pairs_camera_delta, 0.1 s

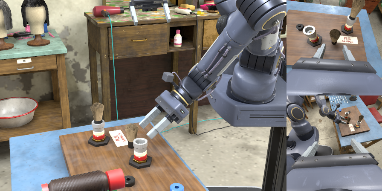R 32 -272 1308, 19 87 -45, -98 12 -18, 110. L 12 98 1071, -73 69 1, -34 -37 87, 58. Base. Camera 587, 0 -92 -39

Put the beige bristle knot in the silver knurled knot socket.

R: position x=+0 y=+0 z=+0 rotation rx=-0.1 ry=+0.0 rz=+0.0 | L: position x=-9 y=+6 z=-1 | base forward=+0 left=+0 turn_left=+0.0
